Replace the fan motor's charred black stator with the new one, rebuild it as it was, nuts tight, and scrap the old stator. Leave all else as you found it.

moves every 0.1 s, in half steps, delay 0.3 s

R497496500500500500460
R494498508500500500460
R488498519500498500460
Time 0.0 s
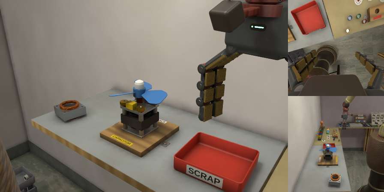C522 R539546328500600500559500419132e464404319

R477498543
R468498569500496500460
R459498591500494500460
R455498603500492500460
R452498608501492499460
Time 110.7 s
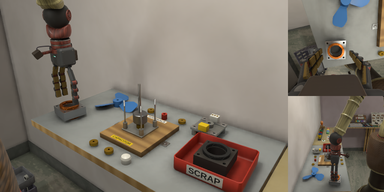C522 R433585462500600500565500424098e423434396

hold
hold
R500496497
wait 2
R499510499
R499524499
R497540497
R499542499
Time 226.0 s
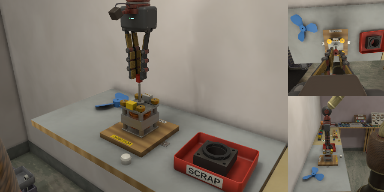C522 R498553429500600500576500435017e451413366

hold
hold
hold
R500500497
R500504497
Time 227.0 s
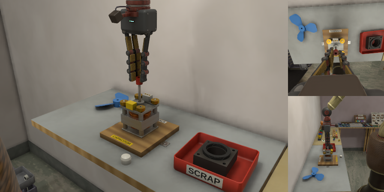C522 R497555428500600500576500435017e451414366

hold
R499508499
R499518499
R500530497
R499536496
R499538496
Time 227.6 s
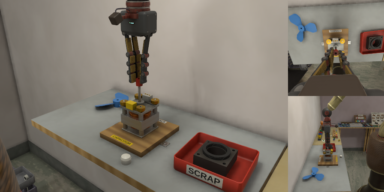C522 R497556428500600500576500435017e452415367

R499538496
R499536496
R497532494
R497524494
R499518496
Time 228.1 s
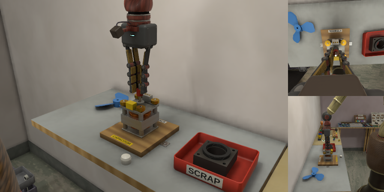C522 R498565428500600500576500435017e454419370

R499510496
hold
hold
R497500497499500499515
R497498497
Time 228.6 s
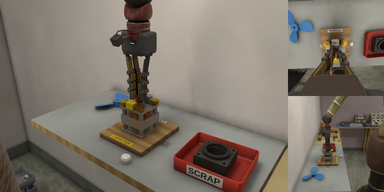C522 R498569428500600500576500435017e455422372

R499496496
hold
hold
hold
hold
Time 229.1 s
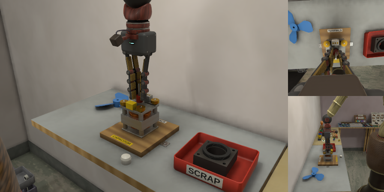C522 R497569428500600500576499435019e455422372

hold
R499484499
R499468499
R500438500
R499420499501500501514
R495416510
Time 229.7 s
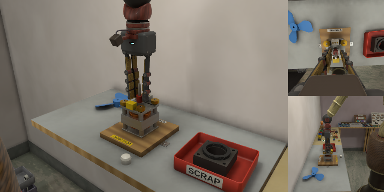C522 R497568428500600499576499435032e455421372

R487434525500498500500
R479472551500496500500
R471510572500494500500
R463540585499494501500
R461550592500492500500
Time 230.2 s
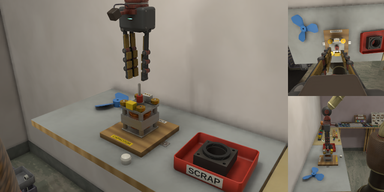C522 R496552430500600500576500435038e450413366

R460554590501492499500
R460554590503492500500
R460552590503492500500
R461552592503492500500
R460554590503492500500
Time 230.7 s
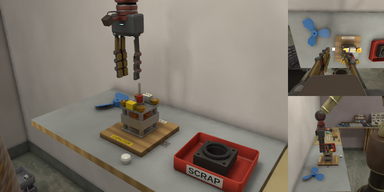C522 R488561452500600499580499440046e449423381

R462558589503494500500
R468562575503494500500
R473566557
R486554532
R494536511
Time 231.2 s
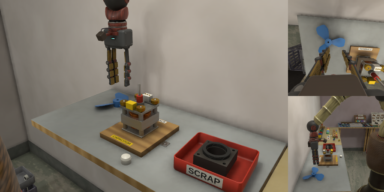C522 R478575475500600499584499445046e446441398

R500514500
hold
hold
hold
R500498497
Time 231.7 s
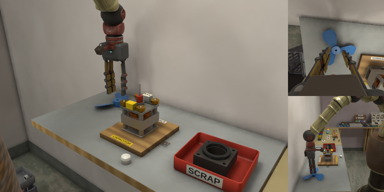C522 R474587484500600499585500447046e445452405

hold
hold
hold
R499504496500498500500
R499512496
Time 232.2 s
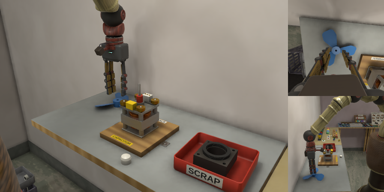C522 R474587484500600500585500447046e446452405

R499522496500498500500
R500524497
R499524496
R499518496
hold
R500498497
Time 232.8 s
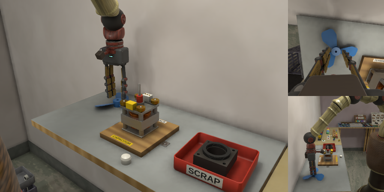C522 R474592484500600500585500448046e446455406

R500496497500500500490
R500498497500500500460
R500498497500500500460
R500496497501500499460
hold
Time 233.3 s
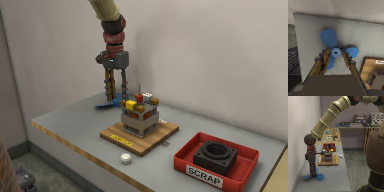C522 R474594483500600500585500448046e446457407

R499496496500500500460
R497496497500500500490
R500496497500500500490
R500496497500500500490
R500496497
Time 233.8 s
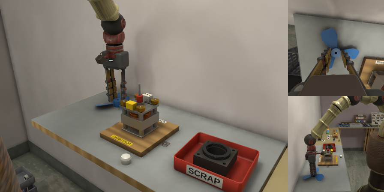C522 R474594483500600500585500448036e446457407

hold
hold
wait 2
R499484499
R500468497
R500436497
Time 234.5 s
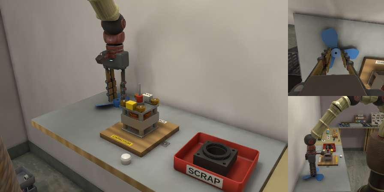C522 R474594483500600500585500448035e446457407

R502410493
R505388487
R508384474
R516388458499498501500
R523396444
